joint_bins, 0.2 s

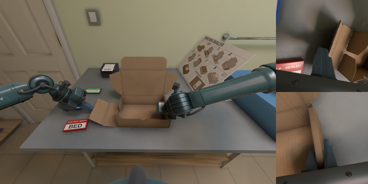R joints 111 34 -126 123 -129 64 -76, 478 -133 21, 60 -2 -80, -2 -100 1, 9. L joints 74 68 -78 109 -79 59 -135, 467 219 44, 22 -53 -82, 9 -83 55, 0. Torso joints 295. Base. Head 0 38. Camera 115 0 416, 79 0 -61, 0 -100 0

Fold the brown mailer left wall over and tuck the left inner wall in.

128 128 128 128 128 128 128 0 123 122 137 111 167 136 98 0 128 128 128 128 128 128
